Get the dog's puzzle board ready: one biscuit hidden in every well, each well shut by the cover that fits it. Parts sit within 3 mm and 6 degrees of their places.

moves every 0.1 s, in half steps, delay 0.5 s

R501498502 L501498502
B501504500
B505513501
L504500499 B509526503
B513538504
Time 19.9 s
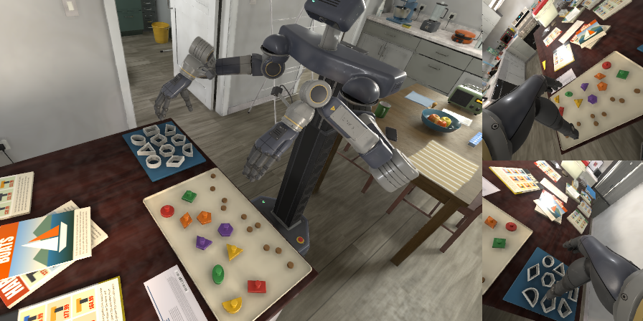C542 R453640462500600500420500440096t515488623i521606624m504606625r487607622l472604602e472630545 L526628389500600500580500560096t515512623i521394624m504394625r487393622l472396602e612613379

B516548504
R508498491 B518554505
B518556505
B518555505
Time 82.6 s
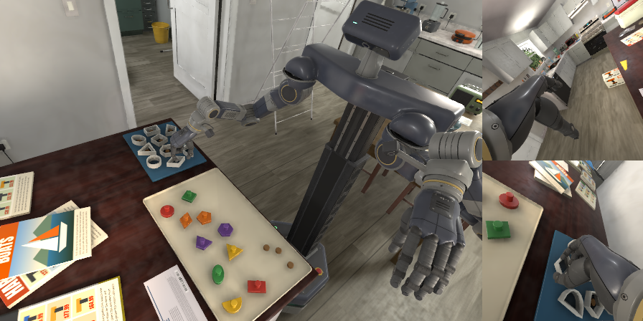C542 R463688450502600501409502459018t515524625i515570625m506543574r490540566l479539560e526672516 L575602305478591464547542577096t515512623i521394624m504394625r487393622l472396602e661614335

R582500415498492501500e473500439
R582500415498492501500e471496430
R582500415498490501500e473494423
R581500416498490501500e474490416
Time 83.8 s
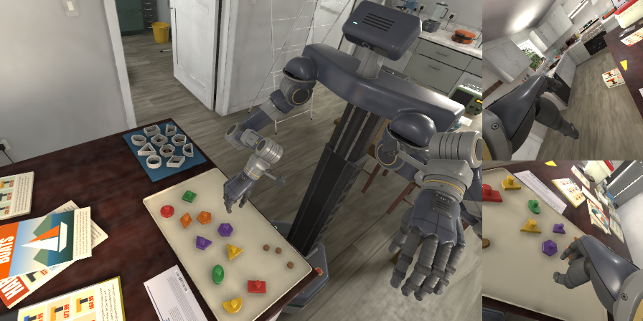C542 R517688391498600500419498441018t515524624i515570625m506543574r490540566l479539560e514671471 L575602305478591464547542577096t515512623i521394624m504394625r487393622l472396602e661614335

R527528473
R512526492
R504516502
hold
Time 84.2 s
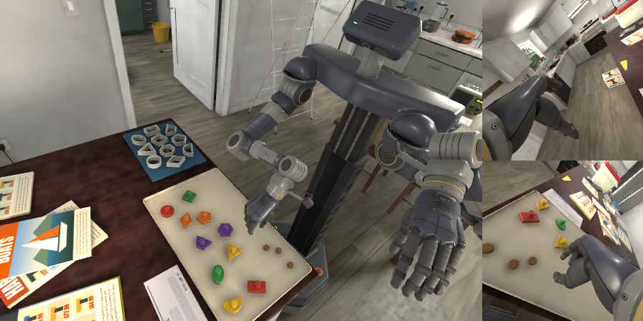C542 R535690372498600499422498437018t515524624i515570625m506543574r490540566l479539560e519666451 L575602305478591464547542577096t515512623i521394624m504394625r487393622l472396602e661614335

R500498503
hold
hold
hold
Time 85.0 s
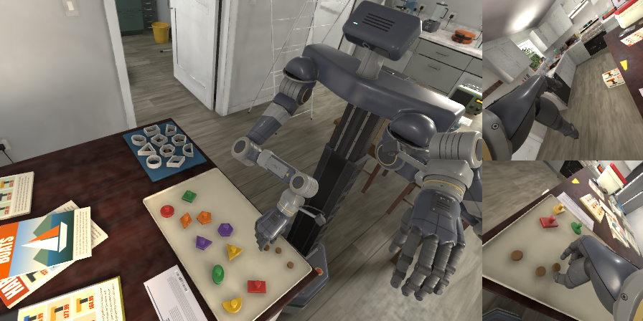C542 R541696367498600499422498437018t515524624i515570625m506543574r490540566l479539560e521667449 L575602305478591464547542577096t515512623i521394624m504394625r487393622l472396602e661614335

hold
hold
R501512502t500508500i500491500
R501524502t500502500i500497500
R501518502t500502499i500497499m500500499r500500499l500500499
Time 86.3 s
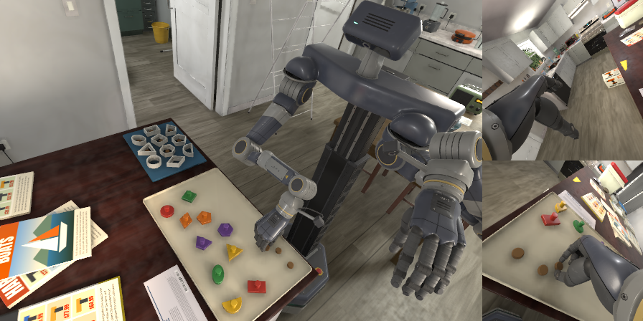C542 R541699367499600499423498437009t515529625i515562626m506543575r490540566l479539560e522668450 L575602305478591464547542577096t515512623i521394624m504394625r487393622l472396602e661614335

R497484505
R492466515498502501500
R481454530498508501500
R462454557500518500500e479498524
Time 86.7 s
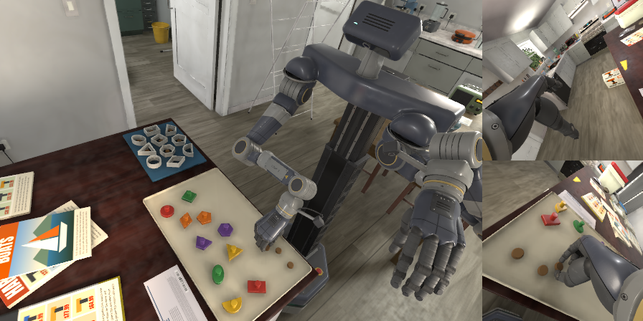C542 R540699367499600499423498437009t515528624i515562625m506543573r490540565l479539559e522668450 L575602305478591464547542577096t515512623i521394624m504394625r487393622l472396602e661614335

R446462581500526500500e477506544
R435478596500536500500e486518557
R432490599500542500500e495522561
R450496576501536502500
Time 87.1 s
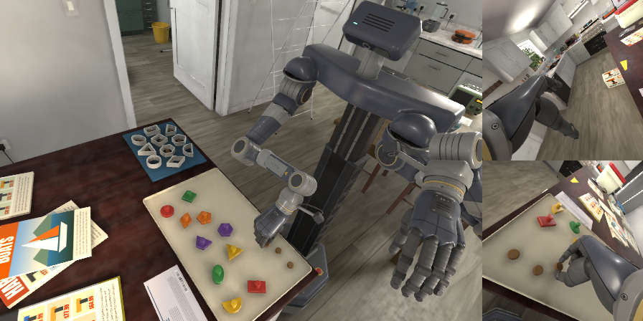C542 R539695369498600499422498438009t515528625i515562626m506544572r490540564l479539558e521668450 L575602305478591464547542577096t515512623i521394624m504394625r487393622l472396602e661614335

R468500549503524500500
R480498528500518500500e534530515
R480498528500518500500e588560513
R478502538503518500500e601560512
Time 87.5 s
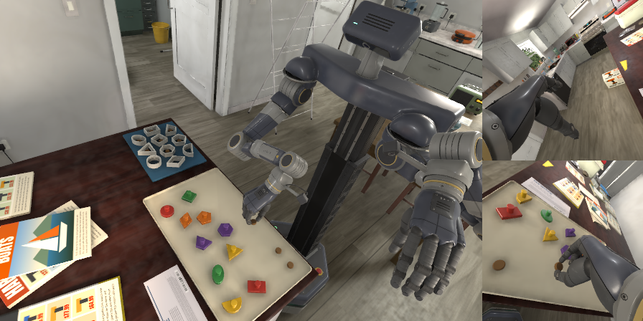C542 R524688389498600498408498461009t515528625i515562626m506544572r490540564l479539558e517671463 L575602305478591464547542577096t515512623i521394624m504394625r487393622l472396602e661614335

R476504542501518502500e574538512
R464500553498526501500e564528513
R447500576500540500500e570526513
R435500596501548502500e566520511
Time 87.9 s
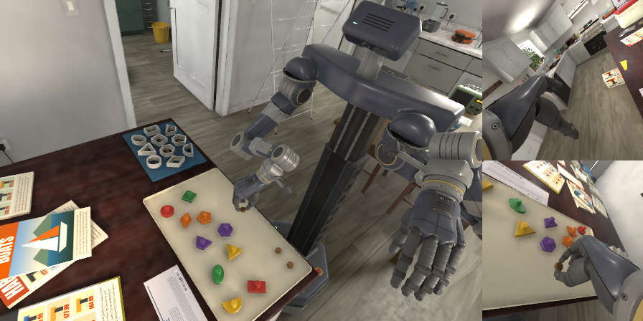C542 R518687397498600498403498477009t515528625i515562626m506544572r490540564l479539558e527679467 L575602305478591464547542577096t515512623i521394624m504394625r487393622l472396602e661614335

R429500604501552502500e550512509
R428500606500556500500e531506502
R428500606500556500500e514502495
R426498604501556502500e502498490
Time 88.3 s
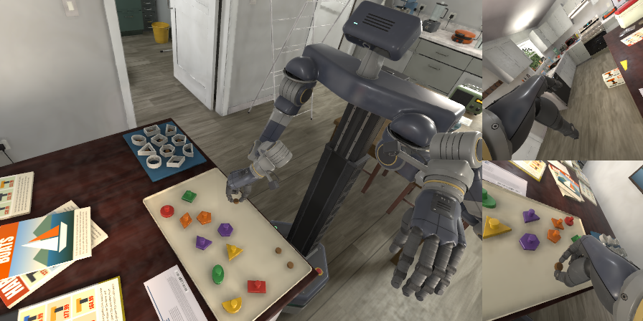C542 R510687409498600499400498498009t515528625i515562626m506544572r490540564l479539558e543686470 L575602305478591464547542577096t515512623i521394624m504394625r487393622l472396602e661614335

R425498603501556502500e490496485
R426500604500554503500
R425500606498550501500
R426498604500544500500
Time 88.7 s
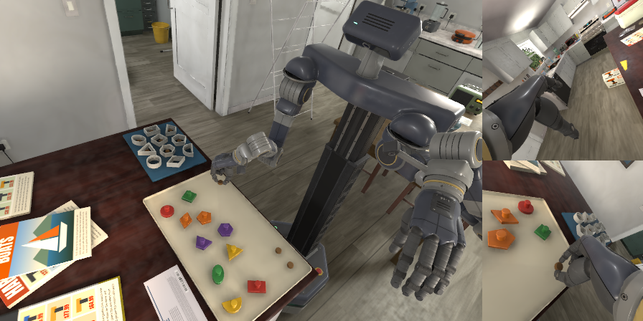C542 R494688433499600501408499539009t515528625i515562626m506544572r490540564l479539558e551688472 L575602305478591464547542577096t515512623i521394624m504394625r487393622l472396602e661614335

R429502602501536502500
R434506592500526503500
R447510576500514503500
R464514553501506502500
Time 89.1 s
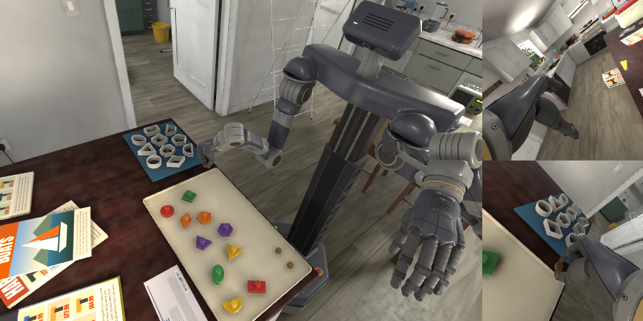C542 R480688453499600501427498569009t515528625i515562626m506544572r490540564l479539558e549687470 L575602305478591464547542577096t515512623i521394624m504394625r487393622l472396602e661614335

R481518527
R492514509
R498508501498500501500
hold
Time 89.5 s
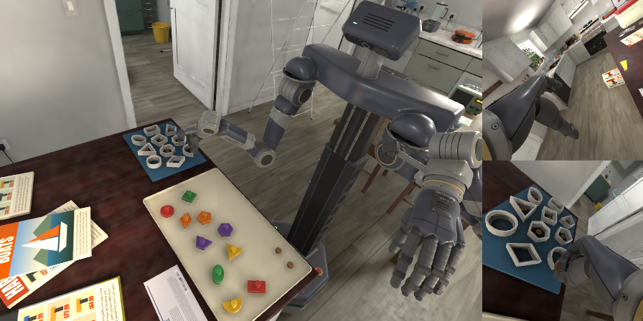C542 R465689473499600502446498584009t515528625i515562626m506544572r490540564l479539558e541685468 L575602305478591464547542577096t515512623i521394624m504394625r487393622l472396602e661614335

hold
hold
hold
R500508503
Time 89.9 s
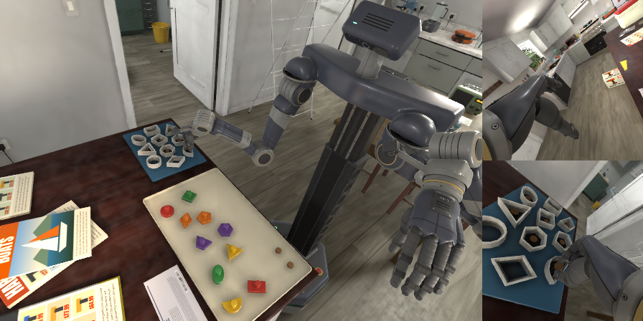C542 R461692479499600502448498585009t515528625i515562626m506544572r490540564l479539558e539685469 L575602305478591464547542577096t515512623i521394624m504394625r487393622l472396602e661614335

R500514503t500501500i500499500
R500510503t500499500i500501500
Rt500498500i500502500
Rt500496500i499503500
hold
R501500502t500495500i499504500
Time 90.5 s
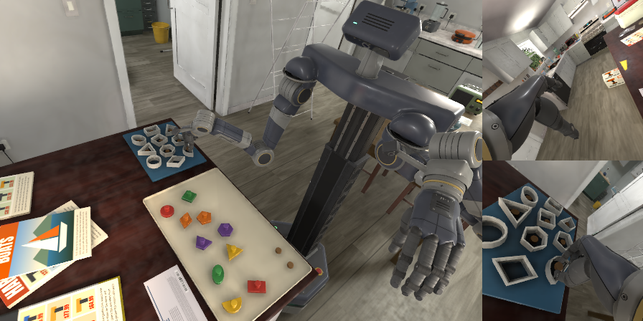C542 R461694479499600502448498585009t515528625i515562626m506544572r490540564l479539558e540685470 L575602305478591464547542577096t515512623i521394624m504394625r487393622l472396602e661614335

R503490500t501492501i500510500m500500501r500500501l500500501
R508478493i500510500m500500502
R523474472500496500500t500492501i500510500r500500502l500500502
R542480447500488500500t500494500i500501500
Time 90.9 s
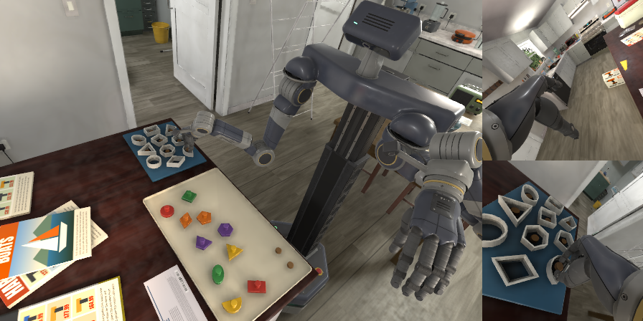C542 R460694479499600502448498585010t514528624i515563626m506544572r490540564l479539558e540685470 L575602305478591464547542577096t515512623i521394624m504394625r487393622l472396602e661614335

R557486432500478500500t500502500i500498500
R568490419500466500500i500497500
R571496414500452500500t500505500i500498500
R570500412500442500500
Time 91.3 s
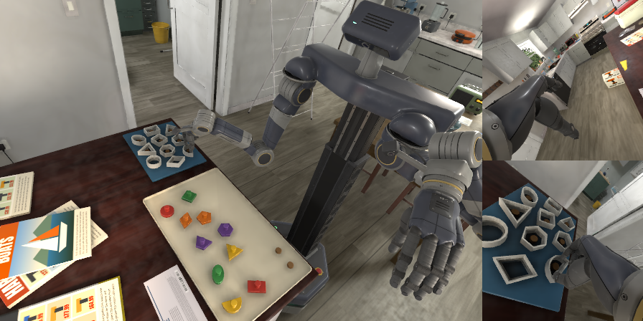C542 R462691477499600502448498585020t515522625i515572626m506543573r490540565l479539558e539685469 L575602305478591464547542577096t515512623i521394624m504394625r487393622l472396602e661614335

R570500412499432498500
R570500412499426498500
R571500414499424498500
R570498412499422498500
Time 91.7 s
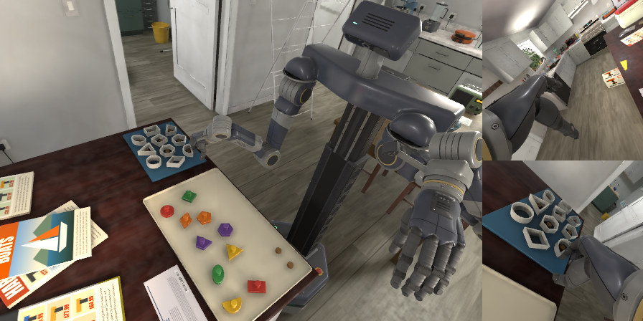C542 R477689458498600502427497568020t515522625i515571626m506543574r490540566l479539560e549688471 L575602305478591464547542577096t515512623i521394624m504394625r487393622l472396602e661614335

R570498412500422500500
R570500412500424500500
R570500412499424498500
R570500412499424498500
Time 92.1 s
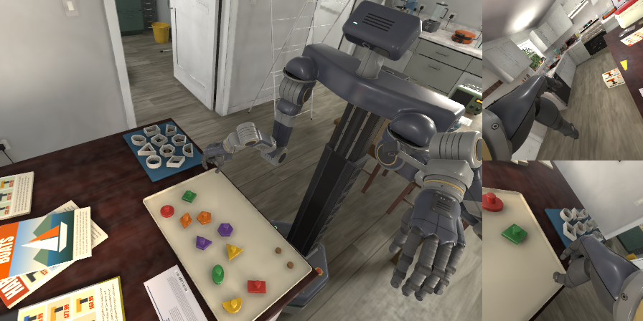C542 R493689438498600501402497520018t515524625i515570626m506543574r490540566l479539560e557690478 L575602305478591464547542577096t515512623i521394624m504394625r487393622l472396602e661614335

R568498414497424500500
R568498414497422500500
R568498411499422498500
R568500411499424498500
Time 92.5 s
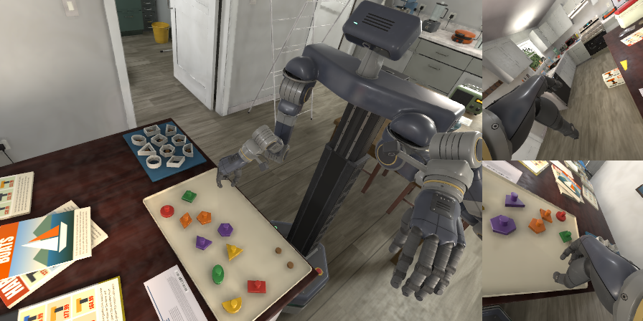C542 R509689418498600500408498461018t515524625i515570626m506543574r490540566l479539560e559690481 L575602305478591464547542577096t515512623i521394624m504394625r487393622l472396602e661614335

R568500411499430498500
R567500412499436498500
R567502412499446498500
R564508415497458500500
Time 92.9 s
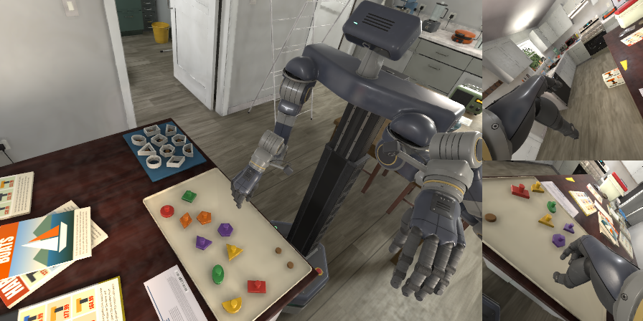C542 R523688401498600499440498420018t515524625i515570626m506543574r490540566l479539560e557690478 L575602305478591464547542577096t515512623i521394624m504394625r487393622l472396602e661614335

R554516428497472500500
R542524445499484498500
R525528468499492498500
R509526486
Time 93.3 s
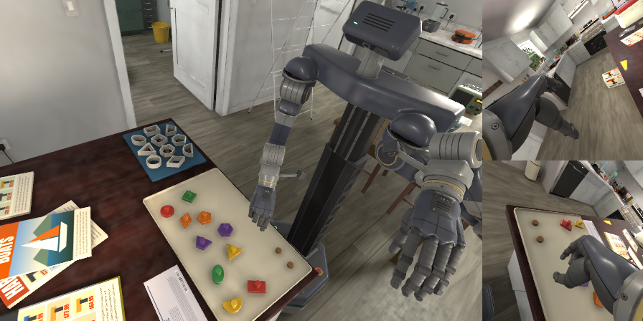C542 R538689381500600499488499401018t515524625i515570626m506543574r490540566l479539560e552687468 L575602305478591464547542577096t515512623i521394624m504394625r487393622l472396602e661614335

R502516499
hold
hold
hold
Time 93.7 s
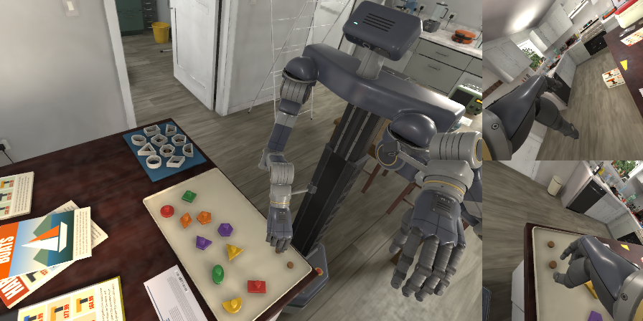C542 R550694365500600498508498400018t515524625i515570626m506543574r490540566l479539560e549684458 L575602305478591464547542577096t515512623i521394624m504394625r487393622l472396602e661614335

hold
R498512501t500505500i500495500
R498522501t500506500i500489500
R500518503t500506500i500494500
Rt500505500i500494500
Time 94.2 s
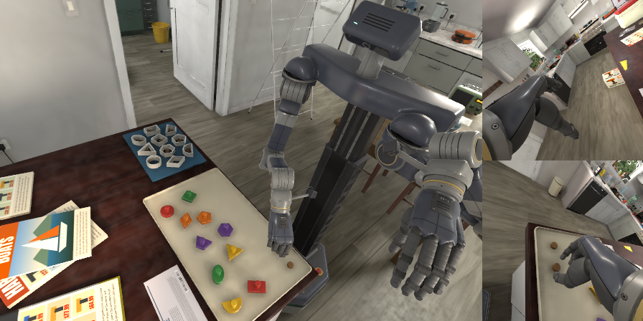C542 R551696365500600498508498400018t515524625i515570626m506543574r490540566l479539560e549684459 L575602305478591464547542577096t515512623i521394624m504394625r487393622l472396602e661614335

Rt500506500i500497500
R500504503t500503499i500497499
Rm500500499r500500499l500500499
hold
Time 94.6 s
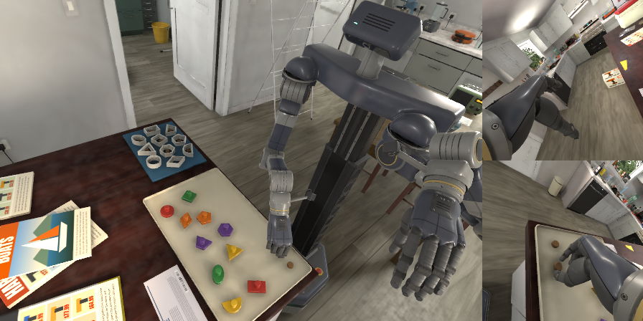C542 R550699365500600498508498400011t515528625i515564626m506543574r490540566l479539560e550685460 L575602305478591464547542577096t515512623i521394624m504394625r487393622l472396602e661614335

Rm500500498r500500498l500500498
hold
R500494503
R497484505
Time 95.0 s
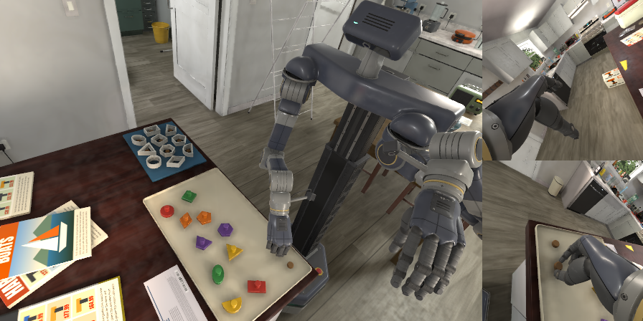C542 R550699365500600498508498400009t515529625i515562626m506544574r490540566l479539560e550685460 L575602305478591464547542577096t515512623i521394624m504394625r487393622l472396602e661614335

R489466512500502500500
R474452522500504500500
R449452542500508500500
R424460562500512500500
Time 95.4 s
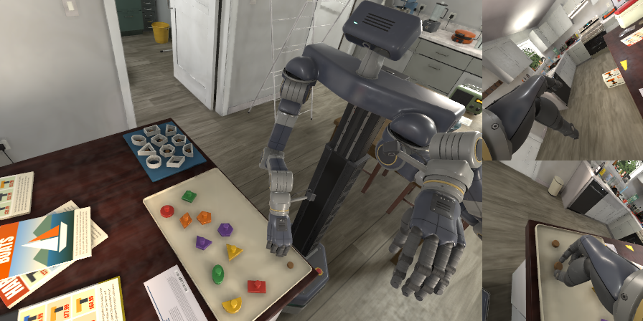C542 R550699365500600498508498400009t515529625i515562625m507544572r490540564l478539558e550685460 L575602305478591464547542577096t515512623i521394624m504394625r487393622l472396602e661614335

R409476572500518500500
R401488578503522500500
R400496580503526500500
R398498578503528500500
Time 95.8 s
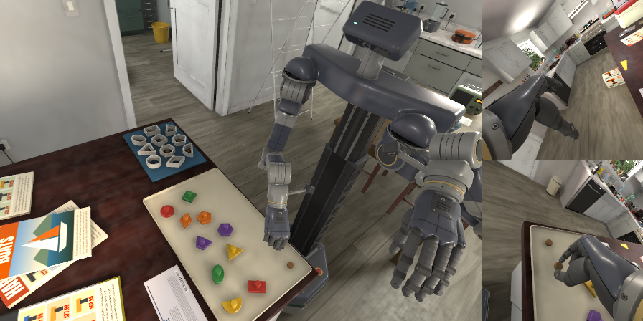C542 R546691368500600498505498400009t515529625i515562625m507544572r490540564l478539558e549684458 L575602305478591464547542577096t515512623i521394624m504394625r487393622l472396602e661614335

R398498578503530500500
R400500580503530500500
R400500580503530500500
R398500578503530500500
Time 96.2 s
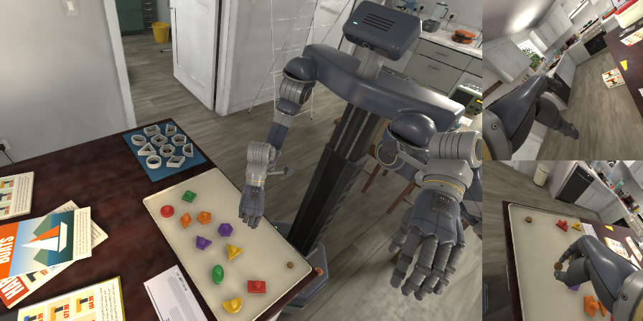C542 R525687384500600498490498400009t515529625i515562625m507544572r490540564l478539558e547686464 L575602305478591464547542577096t515512623i521394624m504394625r487393622l472396602e661614335

R398500578503528500500
R401498578502528499500
R398498578500530500500
R398500578501530502500
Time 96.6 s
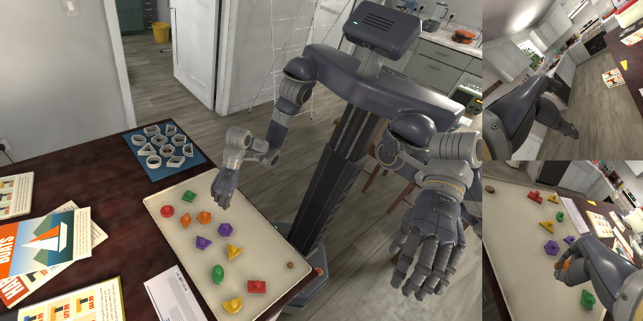C542 R499687403500600500465500406009t515529625i515562625m507544572r490540564l478539558e545687469 L575602305478591464547542577096t515512623i521394624m504394625r487393622l472396602e661614335

R400500580503530500500
R400498580503530500500
R398498578501526502500
R400500577500524500500
